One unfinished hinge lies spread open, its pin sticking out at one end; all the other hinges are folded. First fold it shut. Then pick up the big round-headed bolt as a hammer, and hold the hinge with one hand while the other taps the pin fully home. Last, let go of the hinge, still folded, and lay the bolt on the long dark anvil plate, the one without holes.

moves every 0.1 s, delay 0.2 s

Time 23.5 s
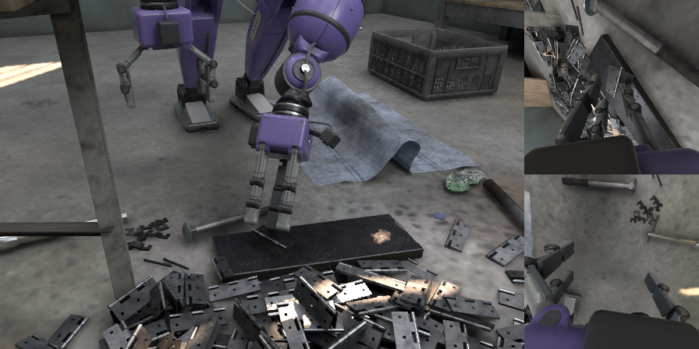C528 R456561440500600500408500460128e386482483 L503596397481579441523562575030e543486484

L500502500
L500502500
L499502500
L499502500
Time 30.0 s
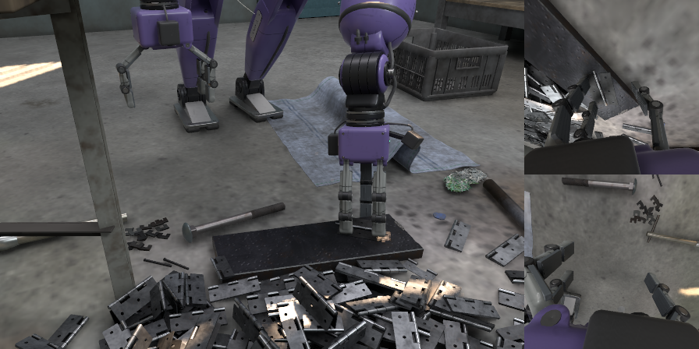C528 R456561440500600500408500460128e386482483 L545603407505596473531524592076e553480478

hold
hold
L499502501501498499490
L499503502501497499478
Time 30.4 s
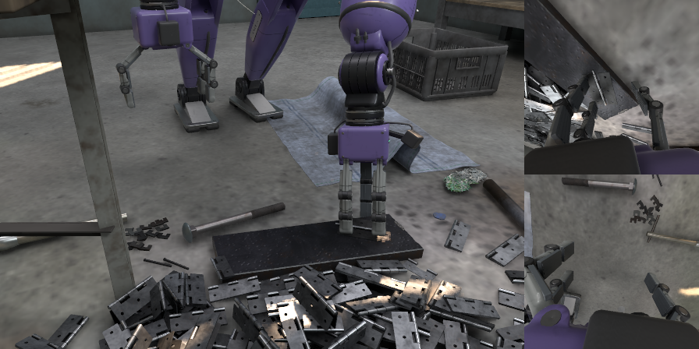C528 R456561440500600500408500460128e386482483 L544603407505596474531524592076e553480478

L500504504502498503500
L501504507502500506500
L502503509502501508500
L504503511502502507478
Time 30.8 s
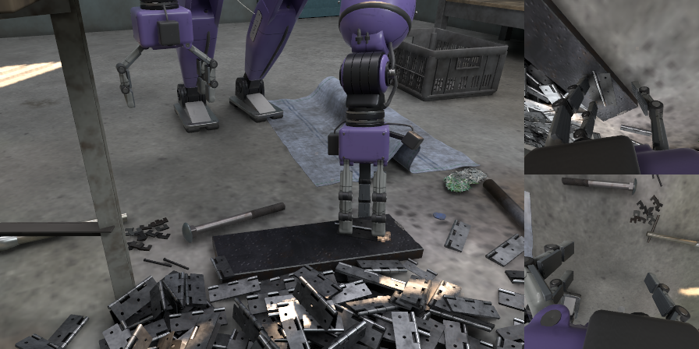C528 R456561440500600500408500460128e386482483 L544603408501597474527524593070e553481479

L505505512502501503500
L503505512502500500496
L502505510500499500500
L502506506499499500496
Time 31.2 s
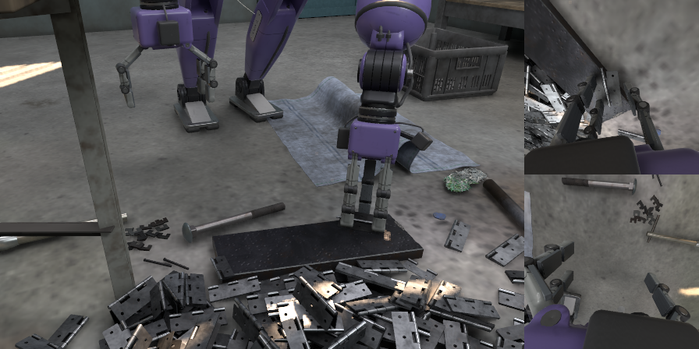C528 R456561440500600500408500460128e386482483 L545603410493596474526527593045e560481482

L501505503502500499500
L500504502507500498497
L500503501509500497500
L500503501510500495492
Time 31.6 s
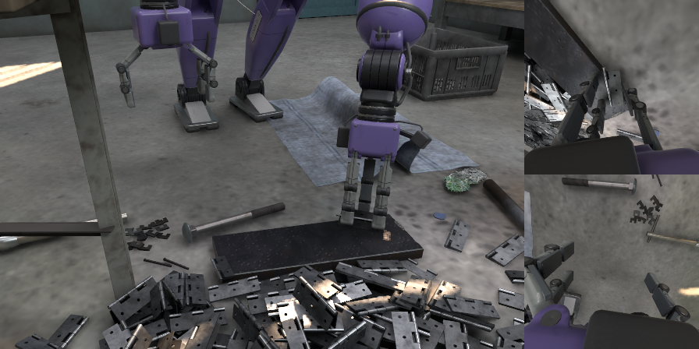C528 R456561440500600500408500460128e386482483 L545603410493597475526526593040e560481481

L499501501508499491500
L497501502505498488490
L496501503503498486500
L496501502502499485491
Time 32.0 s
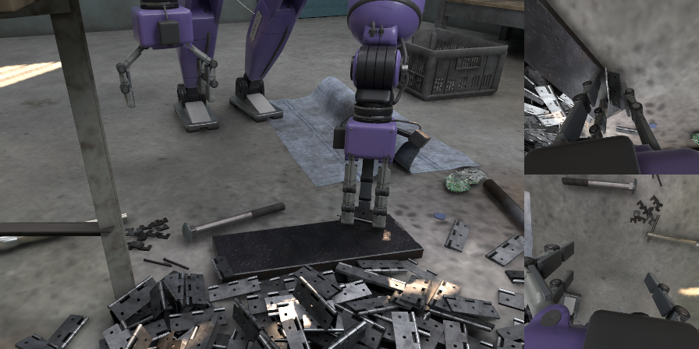C528 R456561440500600500408500460128e386482483 L544601410504599484526515595030e553479477

L496501503500499485496
L496502503499499485493
L496502503497499485497
L495502504495498485492
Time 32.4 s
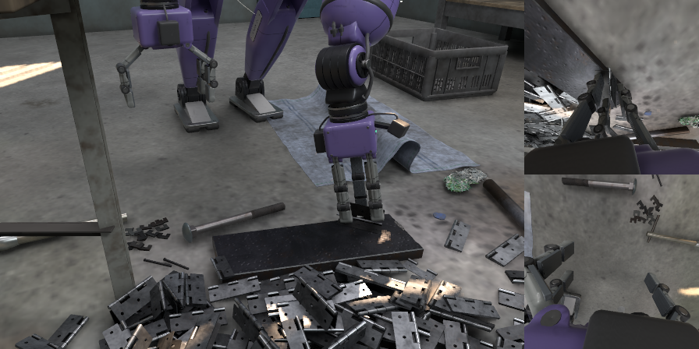C528 R456561440500600500408500460128e386482483 L543599409525595482526511596021e544478474

L495502504492498486500
L496503505490498489500
L498504504491499495500
L499505503492500500500
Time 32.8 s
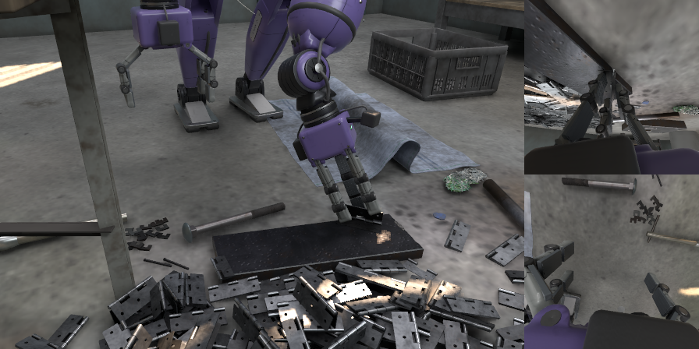C528 R456561440500600500408500460128e386482483 L541598409544585471525519595014e536481476

Le503501501
hold
L499505502500500500500
hold
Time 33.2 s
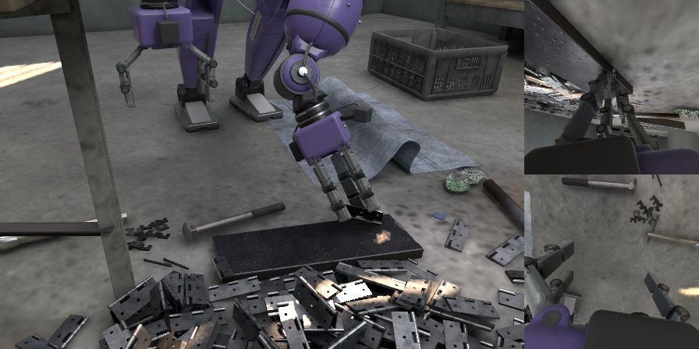C528 R456561440500600500408500460128e385482483 L541598409544582465525526593013e539481476

hold
L499503502501500500503
L499500503501500500508
L498494503
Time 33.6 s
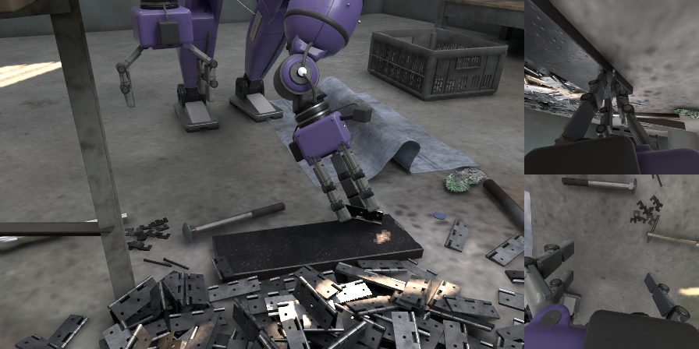C528 R456561440500600500408500460128e386482483 L541598410544582464525527593013e540481476

L498488502500500500511
L498483501
L497483502500499501500
L497484501499495505500
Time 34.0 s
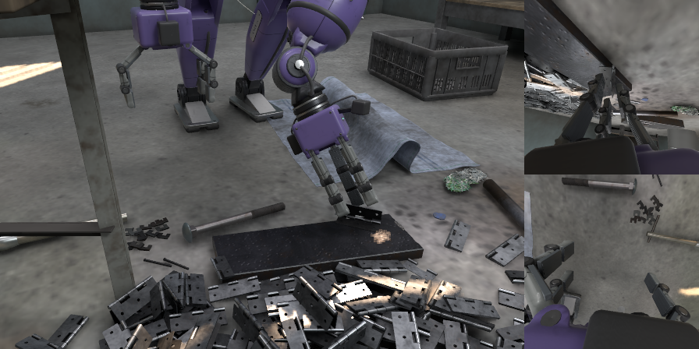C528 R456561440500600500408500460128e386482483 L540593411544582464526527593024e547477473

L498488500497489509500e520489495
L499493498495483515500e521492499
L499497497493478521500e524497505
L500499497492475523500
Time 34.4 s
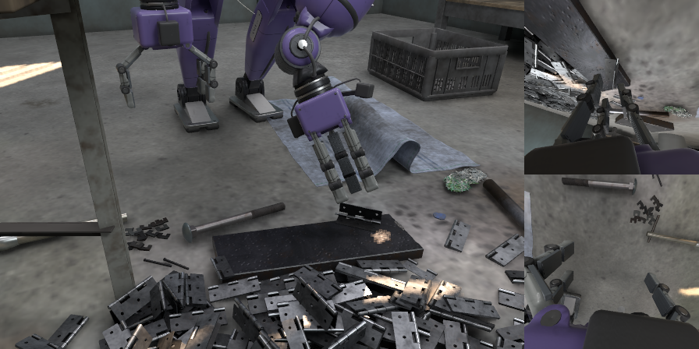C528 R456561440500600500408500460128e386482483 L538588411537587467506533594024e557473471

L499499497492475523500
L499499496492476523500
L500499496492476523500
L500499496491476523500
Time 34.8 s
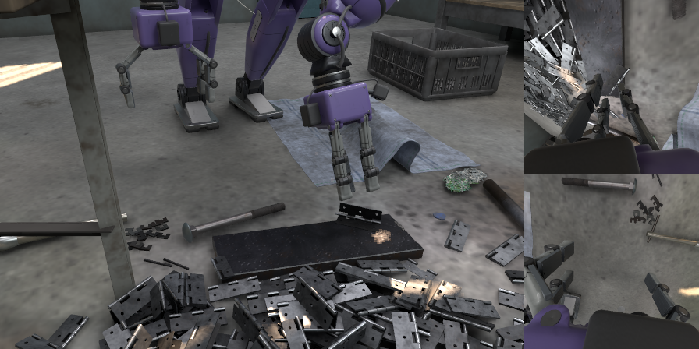C528 R456561440500600500408500460128e385482483 L538587409515593466453537580024e568473477

L499498496491476523500
L499498496492476522500e514509523
L500499496492476521500e510511523
L499501497493480518500
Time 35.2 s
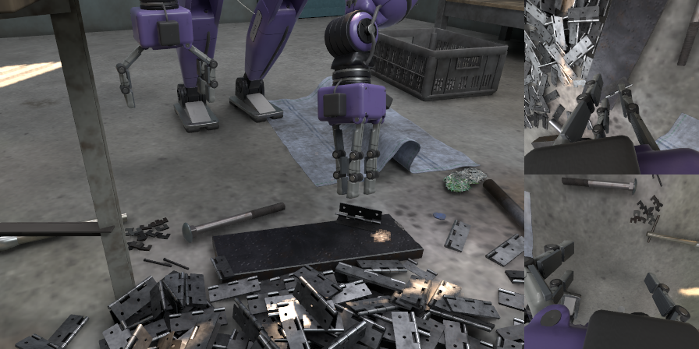C528 R456561440500600500408500460128e385482483 L538586407499591459420524555024e576477487

L500504498494486514500
L500505499496493507500
L500506501499498502500
hold
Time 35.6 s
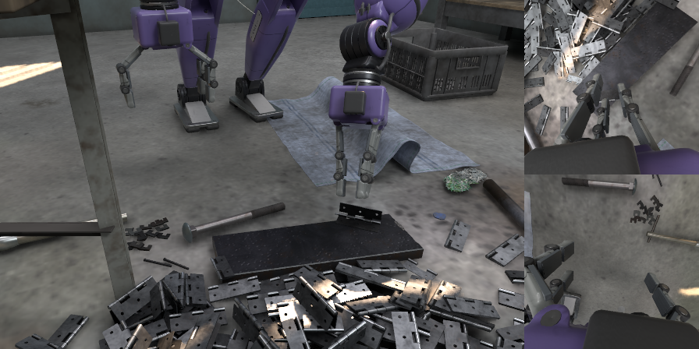C528 R456561440500600500408500460128e385482483 L537588406490586450406509534024e576482494

hold
hold
L502505501
L503509501
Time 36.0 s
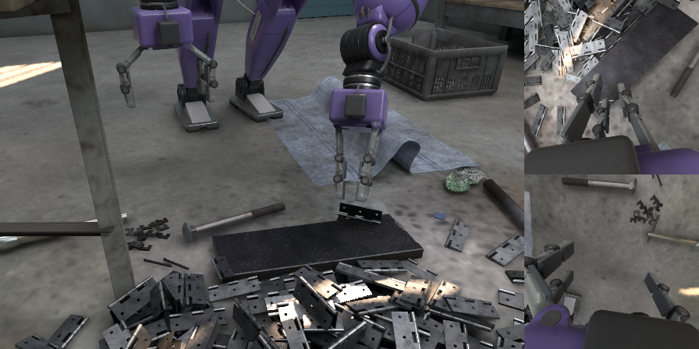C528 R456561440500600500408500460128e385482483 L537588407490586450406509534024e576482494

L502509500
L500506498
L498504496
L497503494
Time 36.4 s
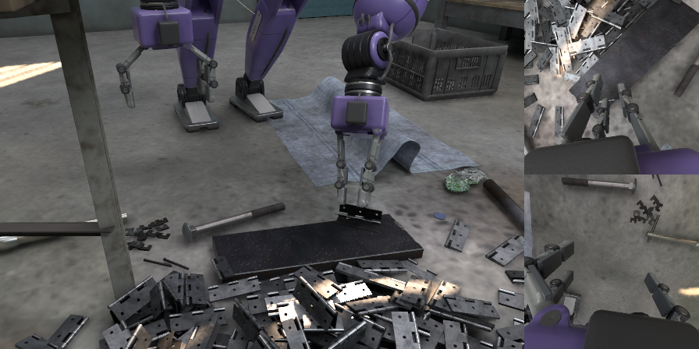C528 R456561440500600500408500460128e385482483 L538592406490586450406509534024e573483494

L497503493
L497503493
L497504493
L497504492
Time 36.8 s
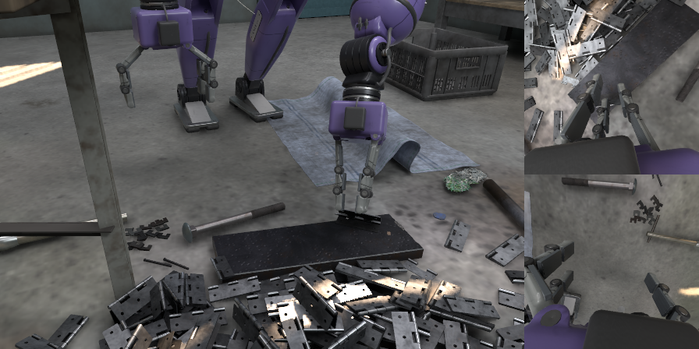C528 R456561440500600500408500460128e386482483 L537593404490586451406509534024e570483491

L497505493
L499506495
L499507498
L500507500
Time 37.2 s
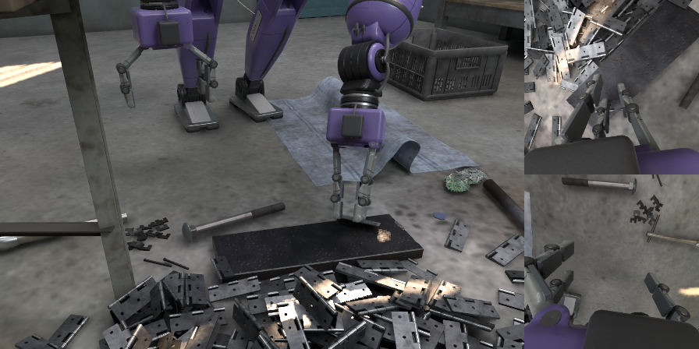C528 R456561440500600500408500460128e386482483 L536596401490586450406508534024e564483487

L496505499499497501500
L491503497499494503500
L486503496498492504500
L483503495497491505500
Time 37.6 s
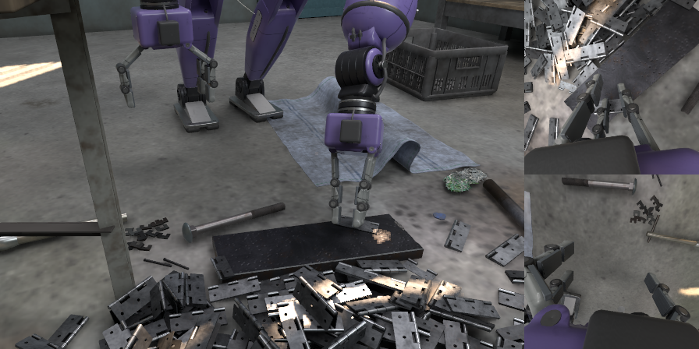C528 R456561440500600500408500460128e386482483 L534597399491586449404507528024e561485487

L482502494497490506500
L481502493497489506500
L480502494496488505500
L481502495496488505500
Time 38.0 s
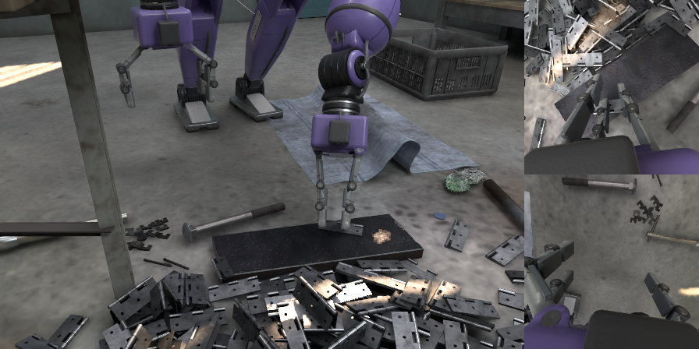C528 R456561440500600500408500460128e386482483 L526596396493583444401501513024e553488489

L482502495496489505500
L484503496496490504500
L485503497496491503500
L488503498497493503500
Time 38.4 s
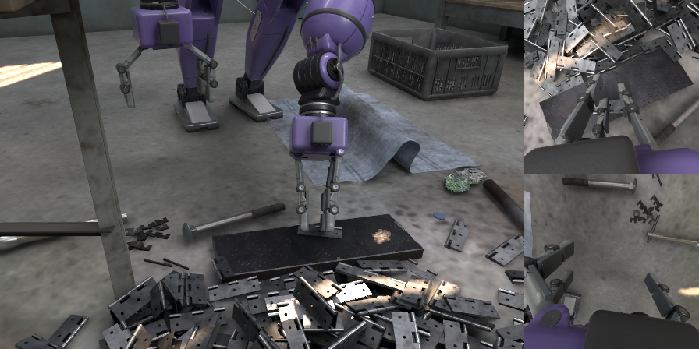C528 R456561440500600500408500460128e386482483 L519596394497579439400496499024e542492491

L493503500498496502500
hold
hold
R502504496499494500480 L500504501500498501500
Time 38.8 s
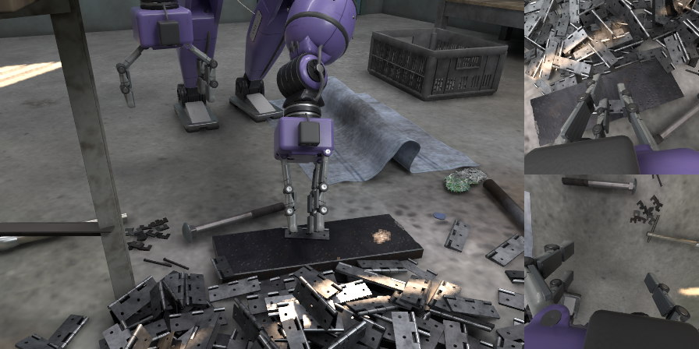C528 R456561440500600500408500460128e386482483 L516595393500577437400494493024e537492492

R505509492498486500461 L500504501500497501500
R509514487497478500500 L501504499500496501500
R511518484496473500460 L502504498500495501500
R511519482495470499500 L502503497500494501500
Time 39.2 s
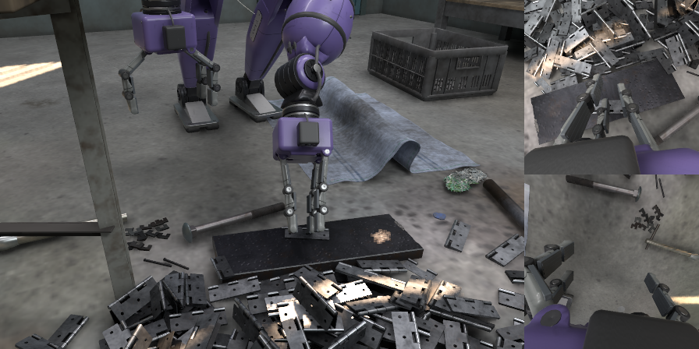C528 R458565436500600497419498442127e387481478 L516596392502578437401494490024e535492491

R512519482495469499460 L502503498500493501500
R512520481495469499460 L502503499499492501500
R511518483495471499470 L502503500499493501500
R507510490497483499500e506505501
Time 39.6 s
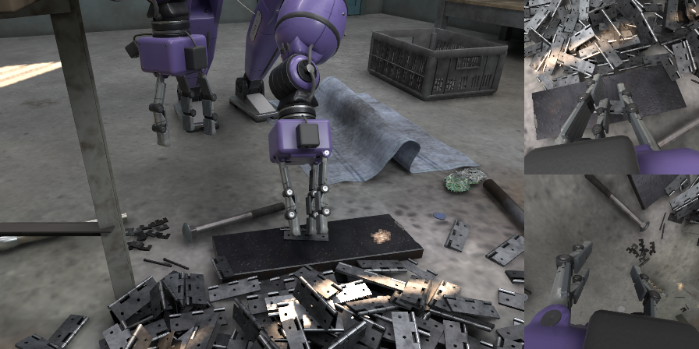C528 R464574428504599490455493411061e391480468 L516596391508578438402494480024e530490488

R503503497499495499500e506514521
Re506517530
Re509518531
Re512518531
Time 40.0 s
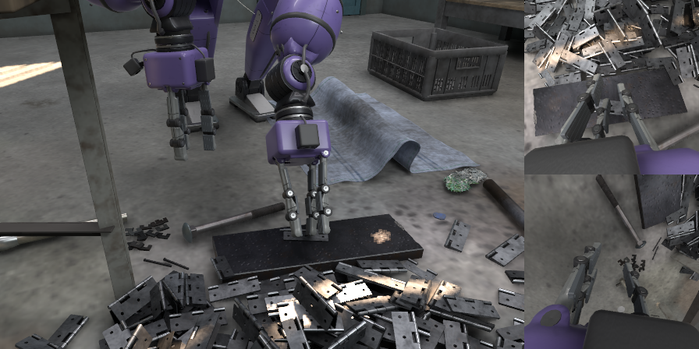C528 R465576425506599488469491405050e394485473 L517596391510578438403494477024e528489487

R500503498499497500485e513515524 L501502502499498501500
R505510491497485500500e509506502 L502502502499496501500
R511517484495474500500e507499481 L503502503500494501500
R514520478495470500500 L503503504500494500500
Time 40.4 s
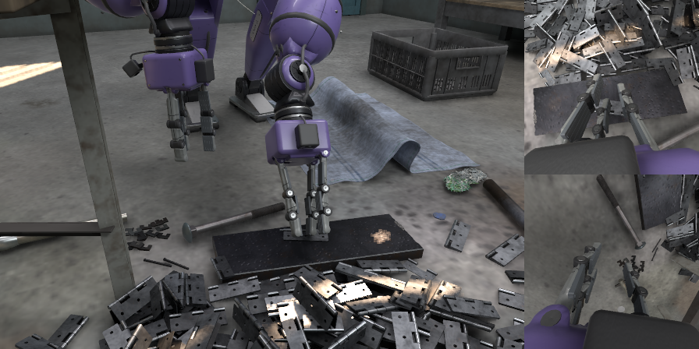C528 R466578424508599488479489403050e399490481 L517596391511577437403493475023e528489487

R516521477495469500500 L502503504500495500500
R517521474495469499500
R517520475495471499500 L501503503501498501500
R513515479496477499500
